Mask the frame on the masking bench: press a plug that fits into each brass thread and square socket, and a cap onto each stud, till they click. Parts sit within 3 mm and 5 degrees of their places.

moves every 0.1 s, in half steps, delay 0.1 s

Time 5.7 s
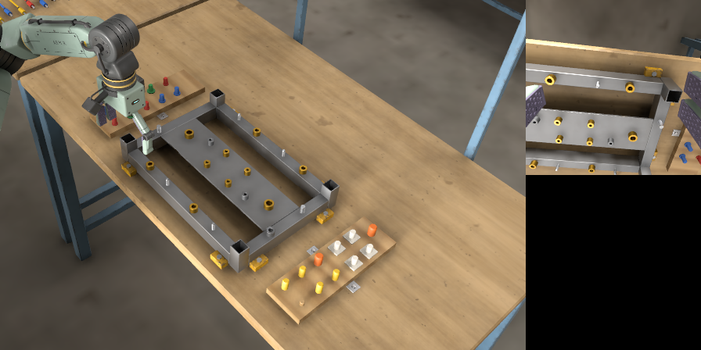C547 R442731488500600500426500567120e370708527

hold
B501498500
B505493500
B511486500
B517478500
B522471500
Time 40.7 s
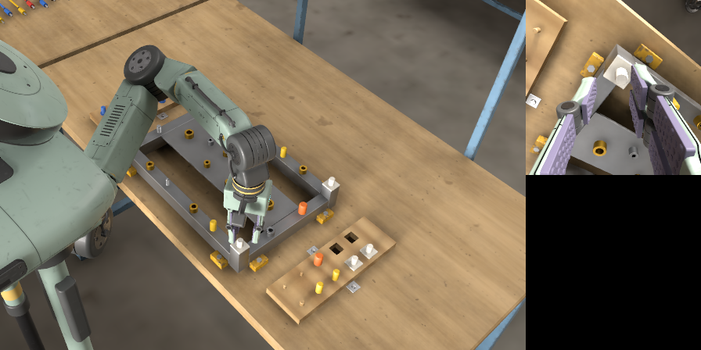C547 R508756448500600500403500522033e453713519

R598516502
R602526502e560506471
R600528502
R596528501
R592530501
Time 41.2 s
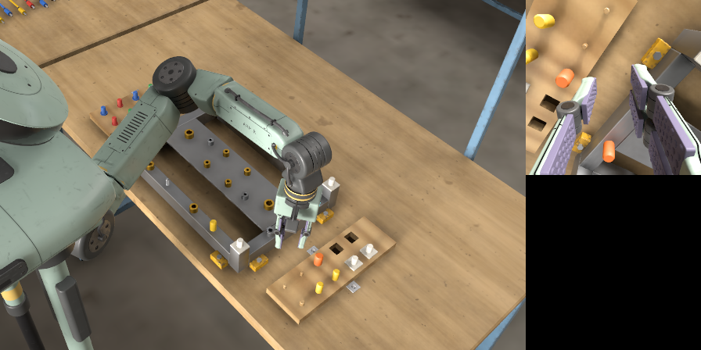C547 R533761449499600500403499522033e469714512

R574530500
R552528500
R528516500
hold
hold
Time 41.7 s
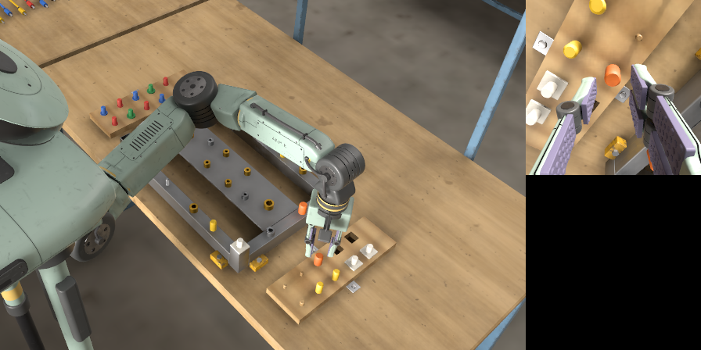C547 R547767448499600500403499522033e479719506

hold
hold
R500522502
R500540502
R500546500e500516506
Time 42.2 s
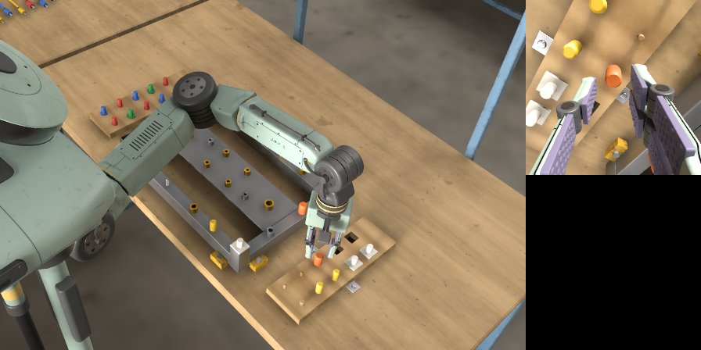C547 R547770449500600500402500522033e479719507

R502534500500500500467
R500520500
R500508500
hold
hold
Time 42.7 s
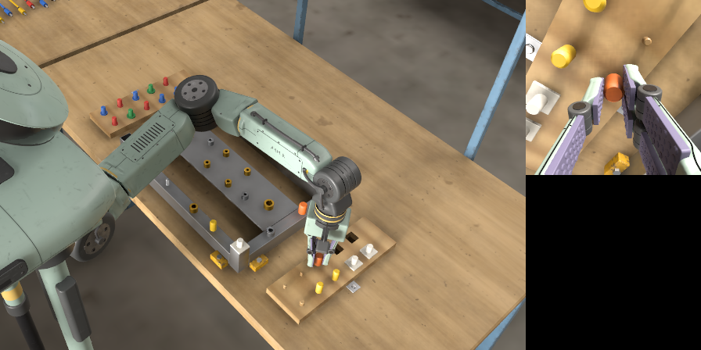C547 R547776449500600500402500522018e479722507

R500476500
R496452504
R476446522
R451456546e444476532
R431472566
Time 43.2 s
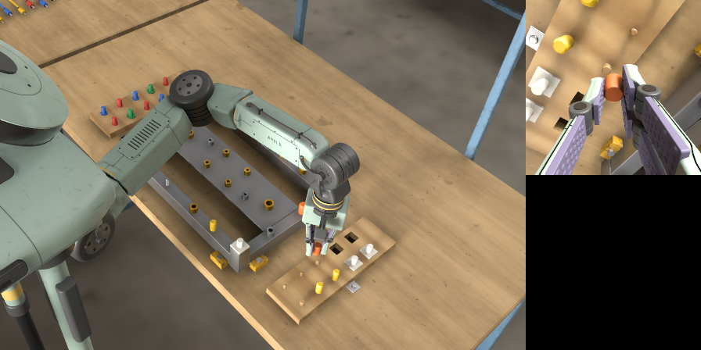C547 R544767452500600500403500522017e477720508

R420484576
R416492579
R414494583e395506548
R414494583
R414492583
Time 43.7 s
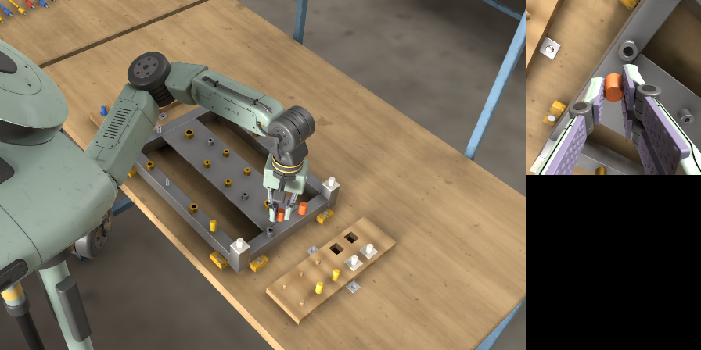C547 R524764471501600500402501522017e454719521

R414492581
R414492581e387514521
R414492583e376490506
R416492581e381486495
R416494579e383488487
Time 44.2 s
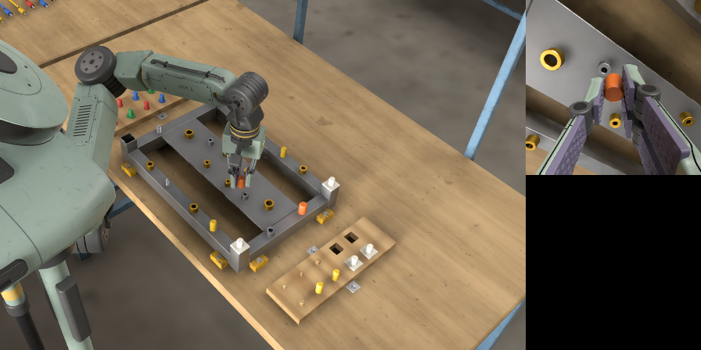C547 R502761492500600500402501522017e424722528

R416494581e384488479
R416492579e394498476
R414490581e397498470
R416492581e405494463
R418492581e419502466
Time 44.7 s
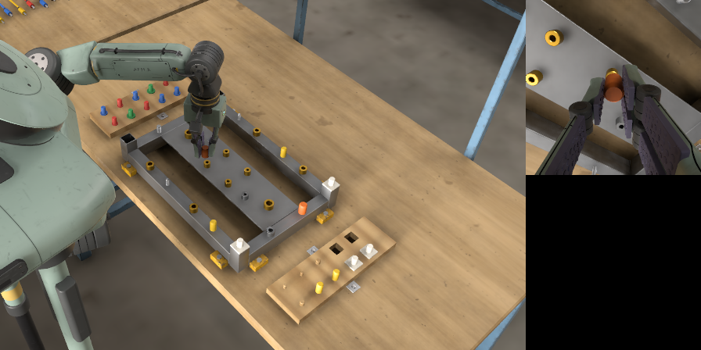C547 R480759513500600499403501522017e395721522

R416492581e425498462
R418492579e430488457
R420494576e439496461
R425496572e454508472
R440504557e464502475
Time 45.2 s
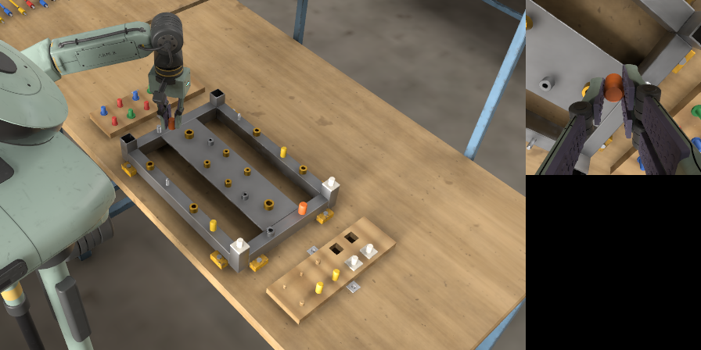C547 R458757534500600499403500522016e375720512

R457508541e474484474
R476508522e484482481
hold
R500500500
hold
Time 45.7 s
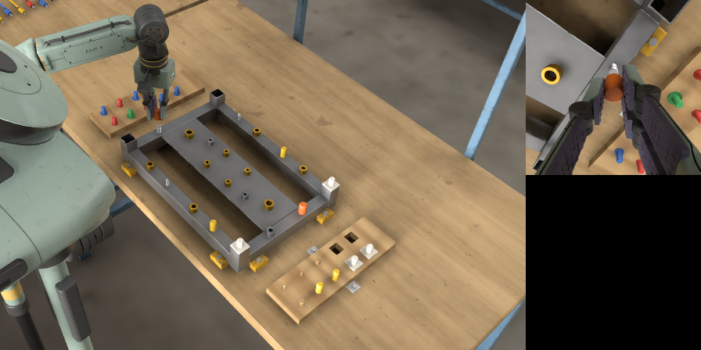C547 R450759541500600500402500522016e369718507

R502502500
R502522500
R500542500
R500546502
R500542500
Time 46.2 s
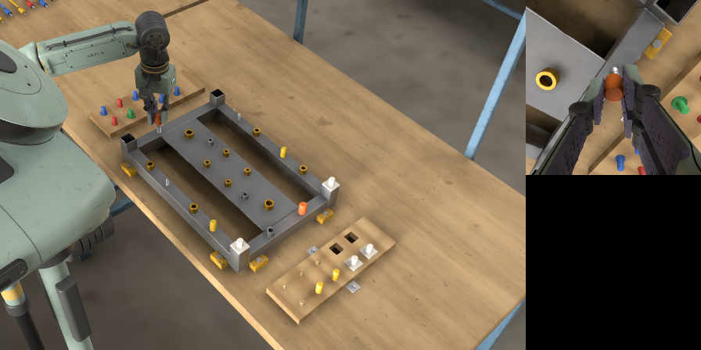C547 R451764541500600500403500522016e369720508

R500538500
R500538500e492514499
R500524500
hold
hold
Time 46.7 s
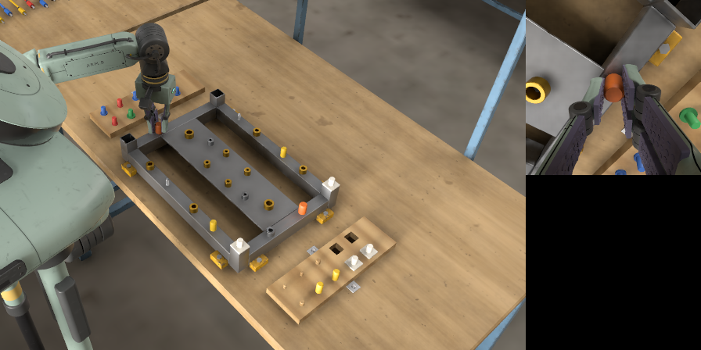C547 R451770541500600500402500522016e368724508

R500508500
R500502500500500500511
hold
hold
R500498500
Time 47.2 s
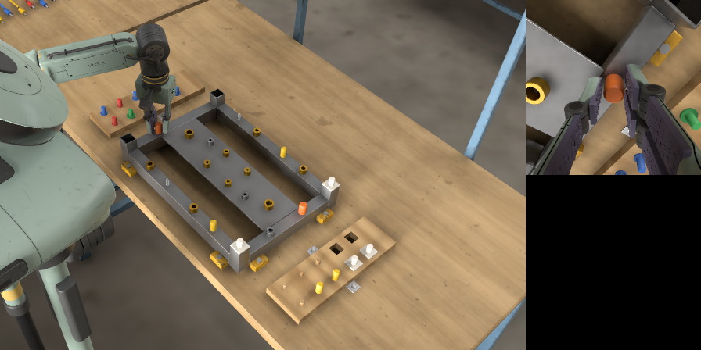C547 R451771541500600500402500522026e367724508

R500494500
R502476500
R498460502
R481454518
R463464535e491488487
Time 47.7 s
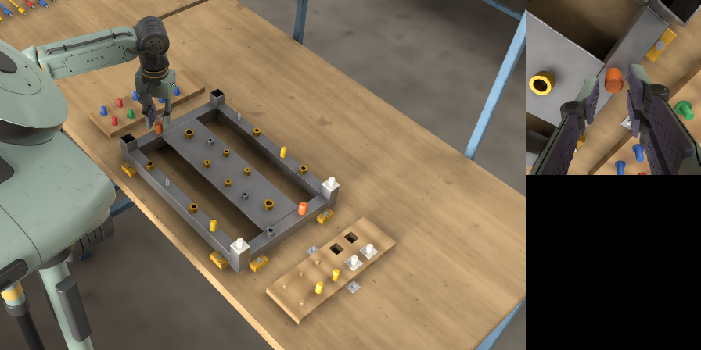C547 R450765541500600500403500522028e368722508

R446486550e483500485
R436504559e479512486
R435516561e479520490
R436520557e483520491
R451522542e488518495
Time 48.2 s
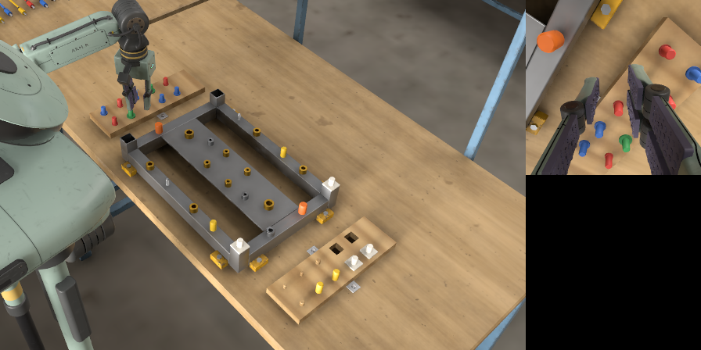C547 R436764555500600500403500522028e364723505

R464522531e492514497
R483512515
hold
R500500500
hold
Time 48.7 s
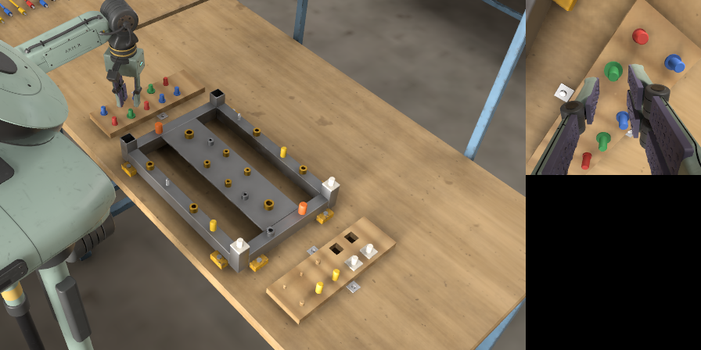C547 R429767561500600500403500522028e362726504

R500504500
R502522500
R502542500
R502546500
R500536500500500500473
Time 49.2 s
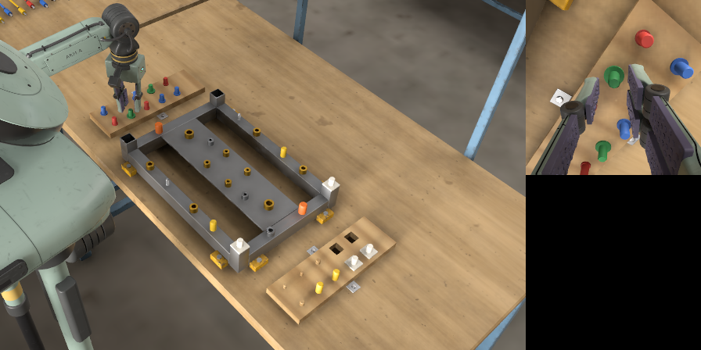C547 R430773561500600500402500522028e361729504

R500520500
R500508500
hold
hold
hold
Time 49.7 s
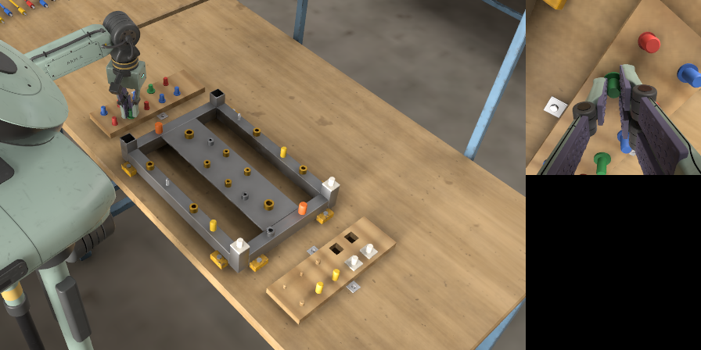C547 R430776561500600500402500522011e361732504

hold
hold
R500476500
R504450498e508470499
R523434486e518456505
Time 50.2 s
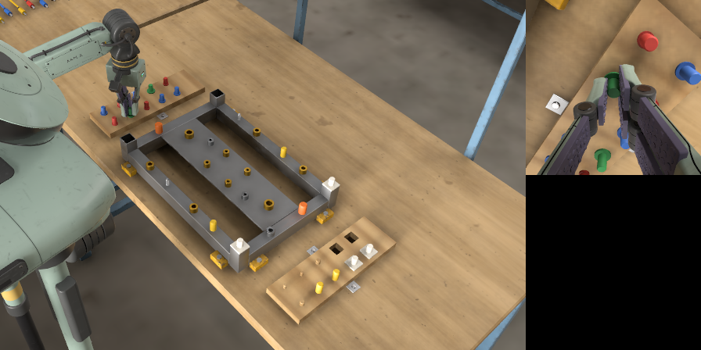C547 R430773561500600500402500522010e361731504

R546436474
R573448460
R590462451e544466525
R598470446e550464526
R598474446e554470528
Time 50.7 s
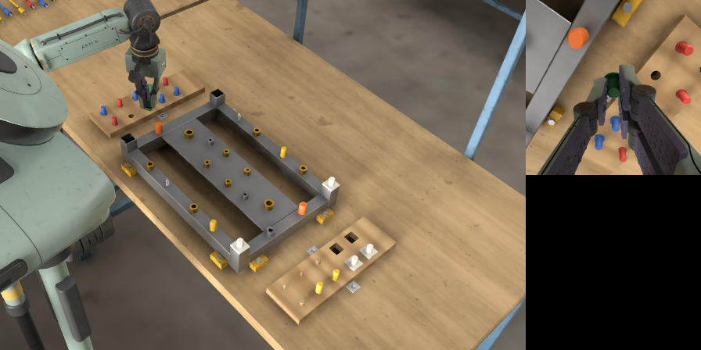C547 R446760552499600501402499522010e368721508

R598478446e558474530
R588486451e556478526
R573498460e546486523
R550512472e531496516
R525512486
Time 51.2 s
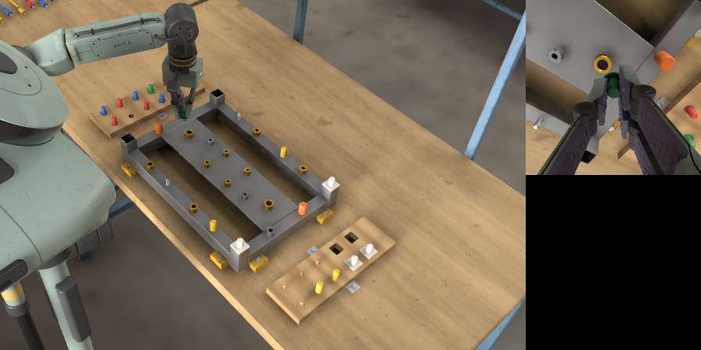C547 R468756539499600500403499522010e383714515

hold
hold
hold
hold
hold
R500524502
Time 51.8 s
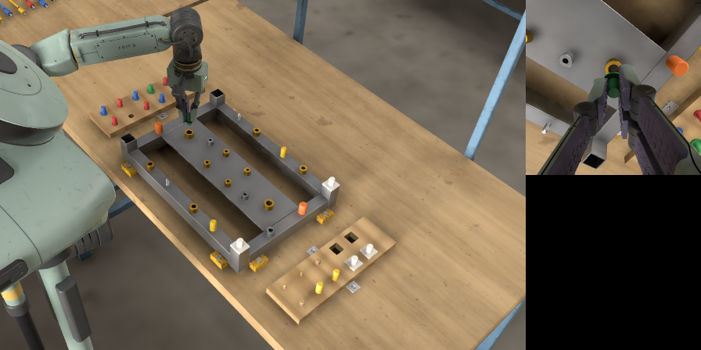C547 R470757538500600500402500522010e384714516

R500548502
R500552500
R500540500
R500534500e492510501
R500532500
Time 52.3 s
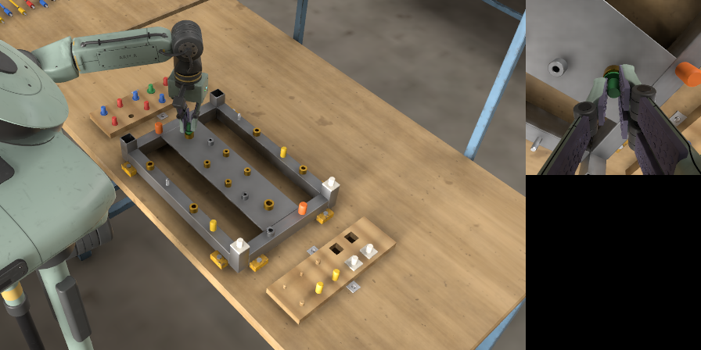C547 R470766538500600500402500522010e383719517

R500528500
hold
hold
R500512502
R500502502498500500512
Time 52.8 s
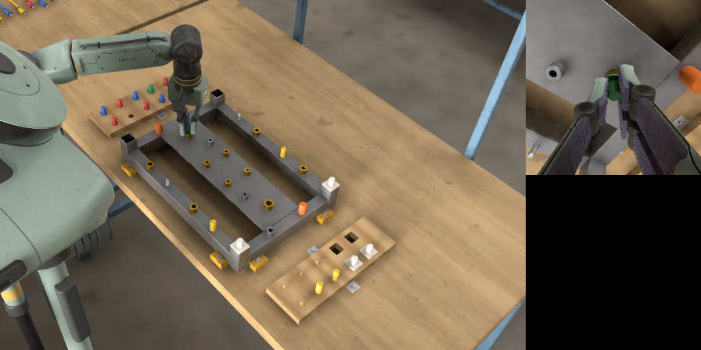C547 R470768538500600500402500522009e383719517

hold
R500500502
hold
hold
hold
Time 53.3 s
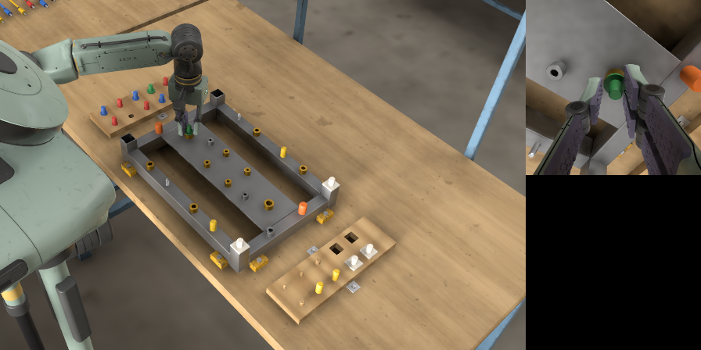C547 R470768538500600500402501522021e383720517

R498498502500500502505
R500478500
R496456502
R478452522
R457468543e477494486
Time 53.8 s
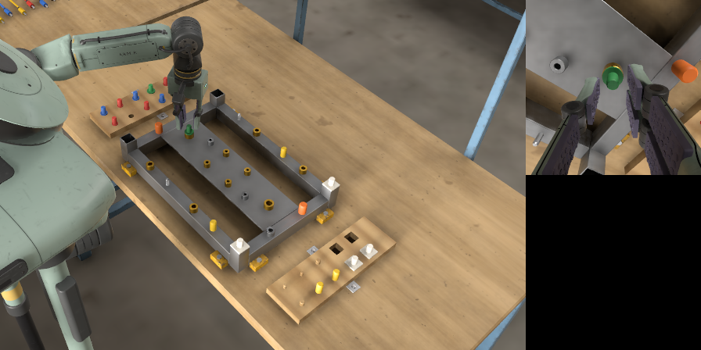C547 R469762539500600500403500522027e384718517

R441492561e467508485
R429508570e465516485
R427516572e467520487
R427518572502500500500e471520488
R431518568e475520492
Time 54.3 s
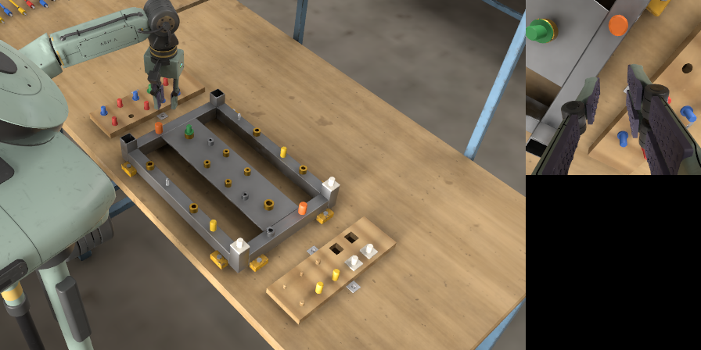C547 R453762556500600499402500522027e376720513

R435520563e479520494
R448520550e488516497
R463522537e492514499
R483514519
R494506506
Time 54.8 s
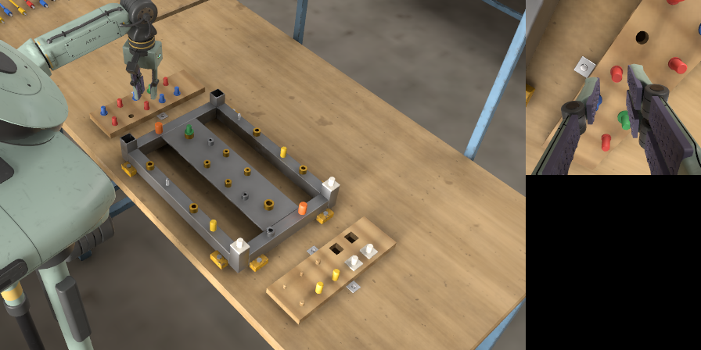C547 R439767569500600500402500522027e372725512

hold
hold
R500522500
R500544498
R500548498
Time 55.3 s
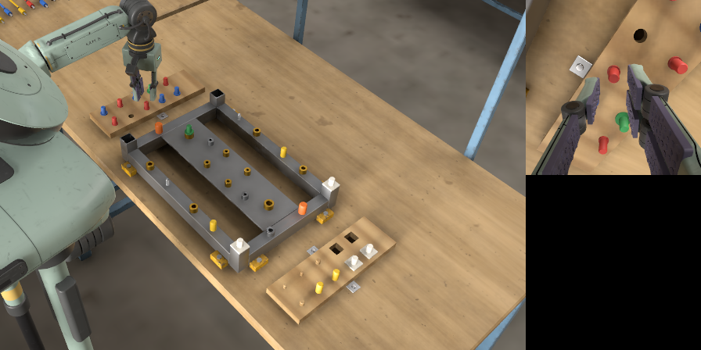C547 R439770569500600500403500522027e371726512

R500534500500500500474
R500518500
R500510500
hold
hold
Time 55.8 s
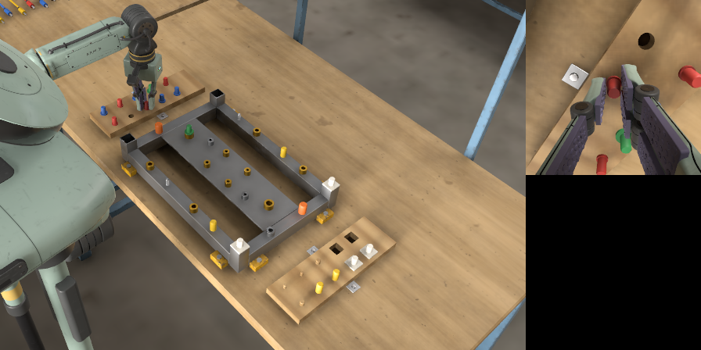C547 R439776569500600500402500522011e370730512

hold
hold
hold
R500478500e504482498
R502454498
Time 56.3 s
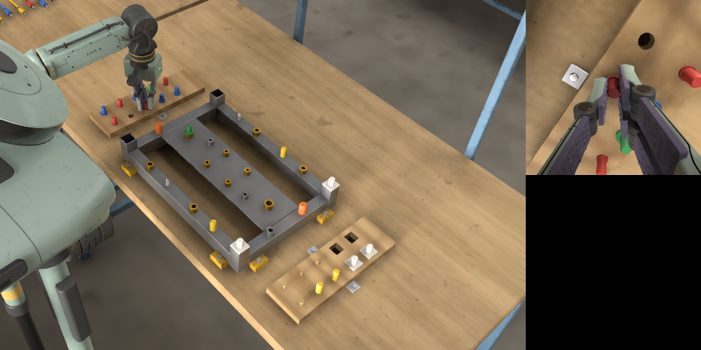C547 R439776569500600500403500522010e370730512

R513436483
R527438466
R544450444e510470497
R557466429e512472499
R562478421e514474501
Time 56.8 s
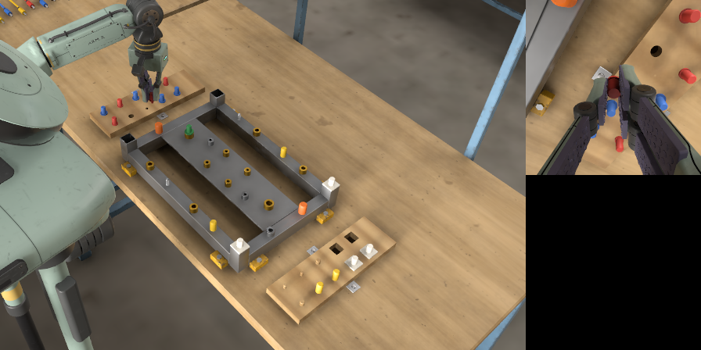C547 R445762560500600501402500522010e372723511

R564482419e518476503
R564482419e523478506
R564482419e527478508
R566482419e531476510
R564482421e537472509
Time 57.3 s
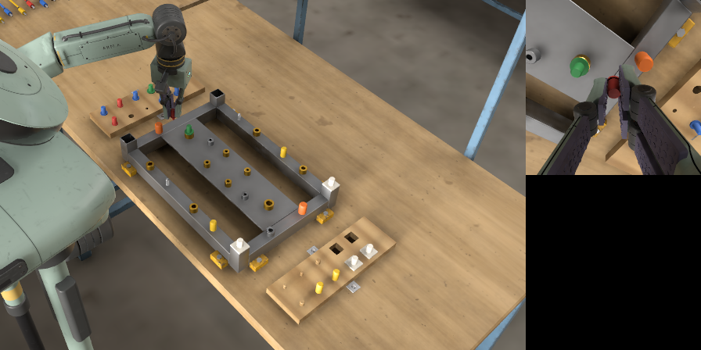C547 R462757539500600501402499522010e377716512

R564484421e541472511
R566486419e545472511
R560494423e547482514
R557504429e550508528
R544518446e540522529
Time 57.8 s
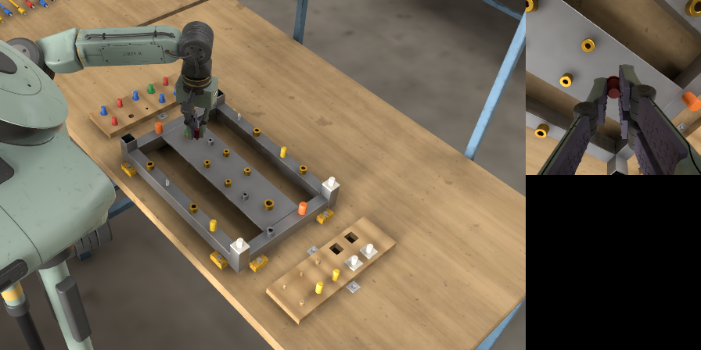C547 R478754519499600501402499522010e388709515

R527528466
R511522485
hold
R500502500
hold
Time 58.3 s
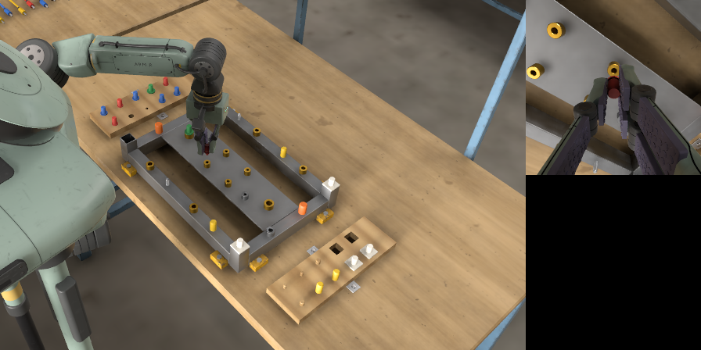C547 R483758513500600500403500522010e394712519

R500504500
R498520500
R498538500
R500542502
R500538500
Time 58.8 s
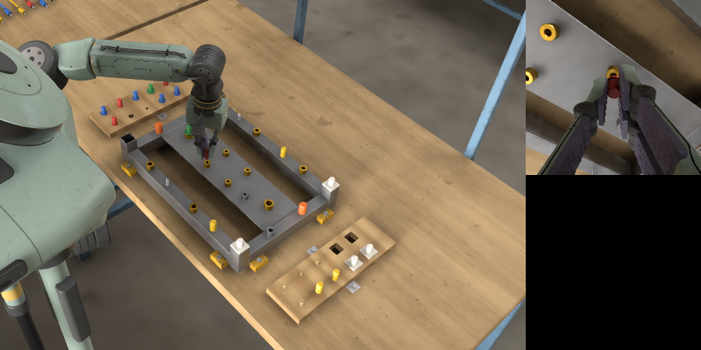C547 R483764513500600500402500522010e394714520

R500532500
R500530500
R500524500
hold
hold
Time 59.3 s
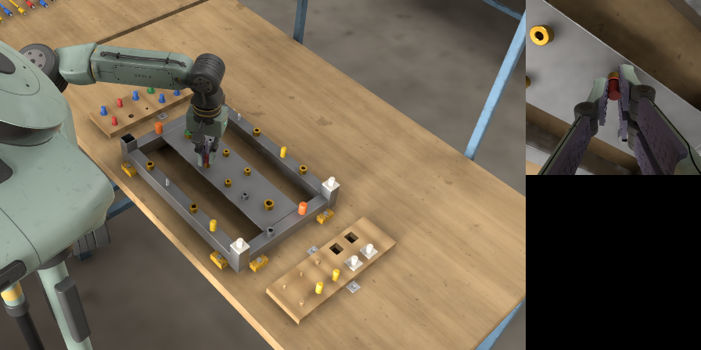C547 R483768513501600501403500522009e393717521

R500512502
R500502502498500500512e498494496
R500500502e498494496
R500498502500500500500
hold
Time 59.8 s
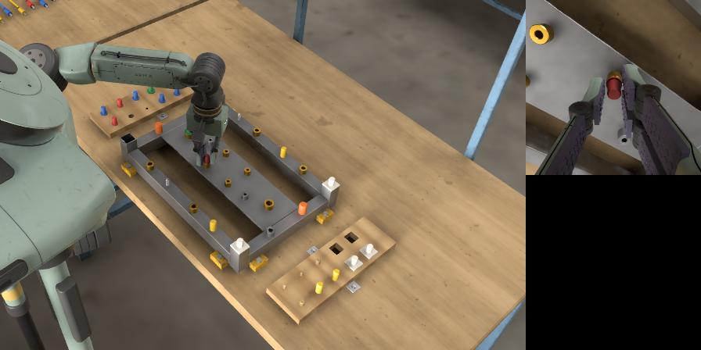C547 R483768513500600500402500522021e393716520

R500494500500500500505
R500474500
R496452504
R482450531
R465466565
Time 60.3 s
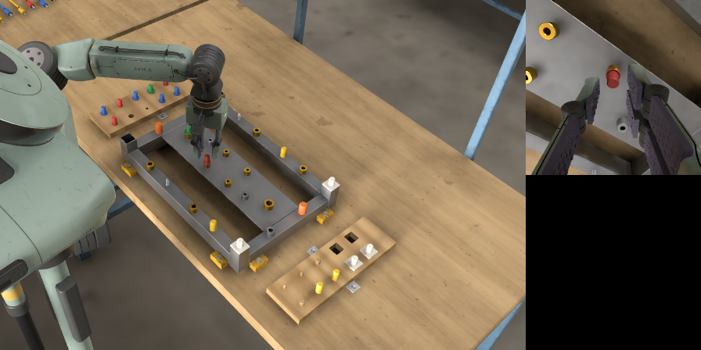C547 R482761514500600500403500522027e393715520

R453488588e463514491
R446502601e461520491
R444508605e465522493
R444510603e471524494
R444510605e478520496
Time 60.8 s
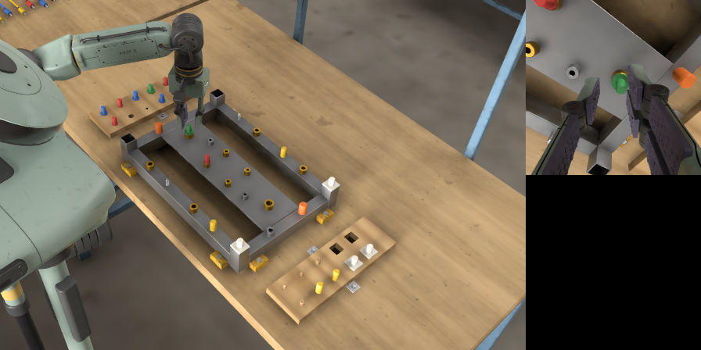C547 R470759537501600499402501522027e385718517

R444510605e486518499
R444510605e492516501
R444512603e498516504
R447514598e502514506
R453516590e507512508
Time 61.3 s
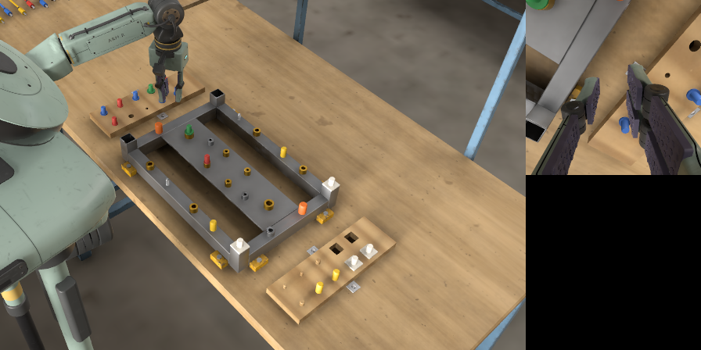C547 R455762564501600499402501522027e381724517

R463524571
R474528548
R488520525
hold
hold
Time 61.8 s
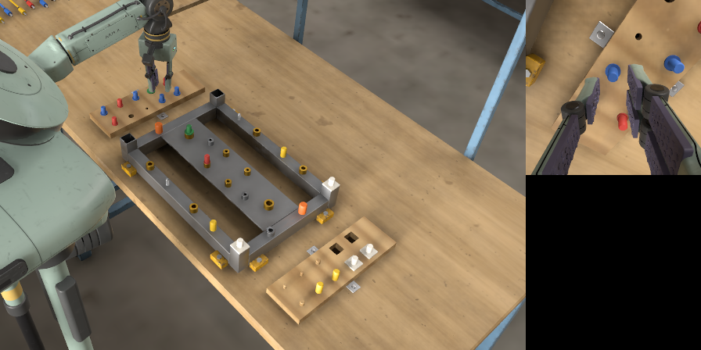C547 R448767577500600499403501522027e382727519

R500500500
R500504500
R502522500
R502542500
R500546500
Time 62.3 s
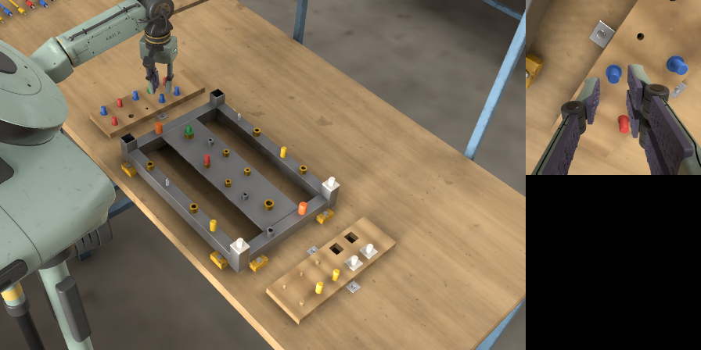C547 R448770577500600500402500522027e382728519

R500534500500500500473e494510498
R500518500e496502498
R500508500
hold
hold
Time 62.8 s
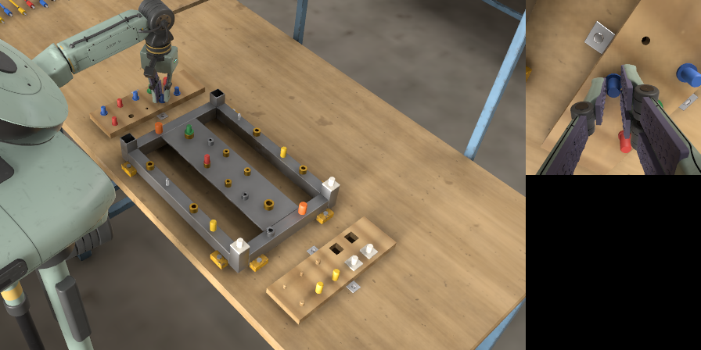C547 R448776577500600500402500522011e381731519

hold
hold
hold
R500476500
R500450496
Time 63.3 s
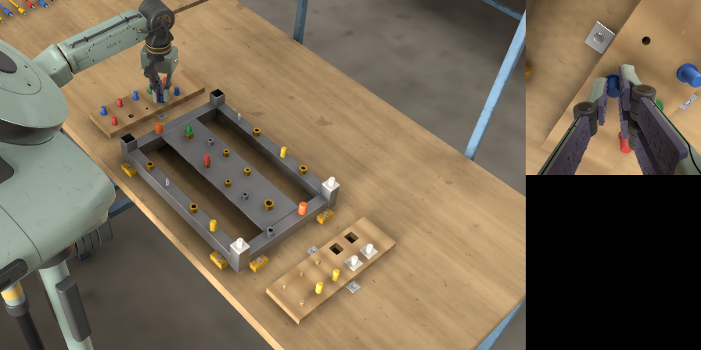C547 R448776577500600500402500522010e381732519

R500432478
R501432456e488456481
R500444426e471436462
R502462402e458446455
R501480390e455472459
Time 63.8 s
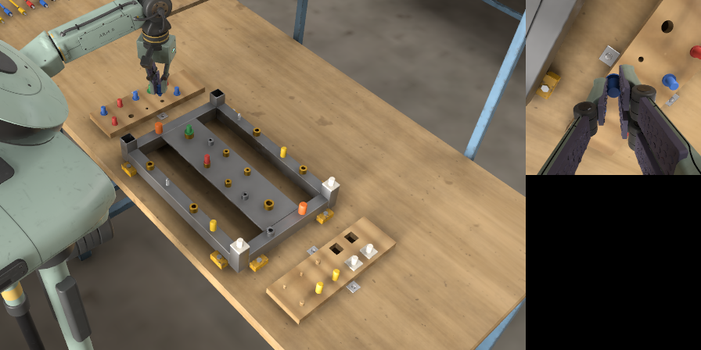C547 R448761566500600501402500522010e378722515

R501490386e455486461
R499494388e461488463
R501492386
R501492388
R501492388
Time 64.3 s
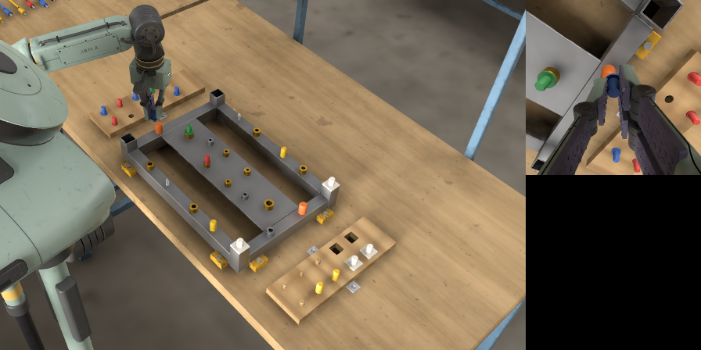C547 R449758537500600501402500522010e367716505

R501494390e478486470
R502496396e482498481
R502504418e487510493
R501510440
R500508468
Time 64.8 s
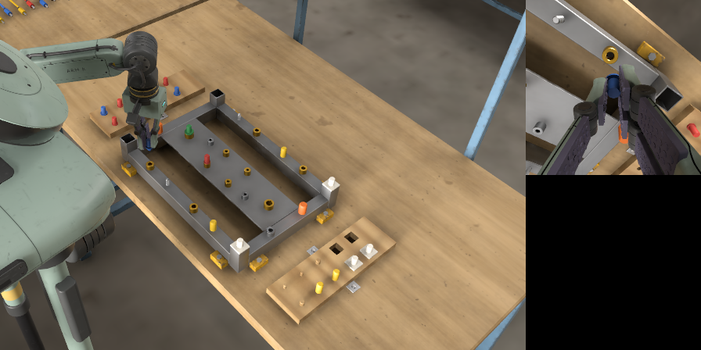C547 R449757512500600501402500522010e362715499

hold
hold
hold
R502522498
R502542498
